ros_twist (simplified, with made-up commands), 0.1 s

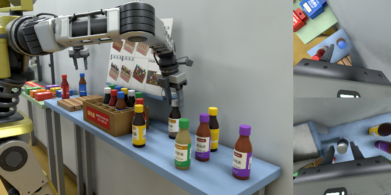R 486 -329 140, 26 -1 -97, -1 -100 0, 50. L 513 526 186, 19 18 -97, 70 -71 0, 50. Base. Camera -213 -1031 390, 61 76 -23, 78 -62 0

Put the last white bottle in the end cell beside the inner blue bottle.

right_twist: {linear: {x: 0.000, y: 0.000, z: 0.000}, angular: {x: 0.03, y: -0.03, z: 0.00}}
right_gripper: {position: 0.050}
left_twist: {linear: {x: 0.000, y: 0.000, z: 0.000}, angular: {x: 0.00, y: 0.00, z: 0.00}}
left_gripper: {position: 0.050}
cmd_vel: {linear: {x: 0.000, y: 0.000}, angular: {z: 0.00}}
